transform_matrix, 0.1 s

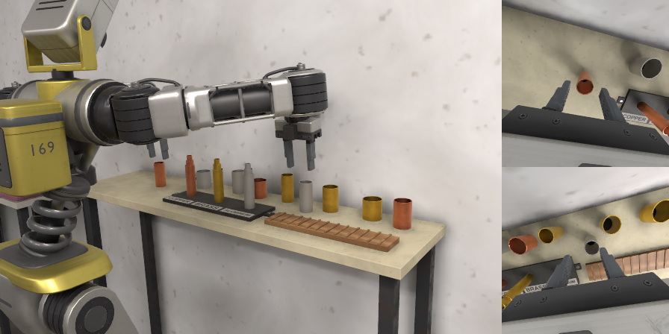R 521 -263 127, 11 0 -99, -3 -100 0, 53. L 504 271 107, 11 0 -99, -2 -100 0, 54. Base. Camera -481 -879 393, 77 60 -22, 61 -79 -4
right matrix: 0.993 -0.025 0.114 0.521 -0.026 -1.000 0.001 -0.263 0.114 -0.004 -0.994 0.127; gripper: 0.053
left matrix: 0.994 -0.021 0.110 0.504 -0.021 -1.000 -0.005 0.271 0.110 0.002 -0.994 0.107; gripper: 0.054
base: 0.000 0.000 0.000

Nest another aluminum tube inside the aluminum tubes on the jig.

right matrix: 0.994 -0.019 0.103 0.523 -0.019 -1.000 -0.003 -0.277 0.103 0.001 -0.995 0.110; gripper: 0.056
left matrix: 0.994 -0.021 0.110 0.504 -0.021 -1.000 -0.004 0.271 0.110 0.002 -0.994 0.107
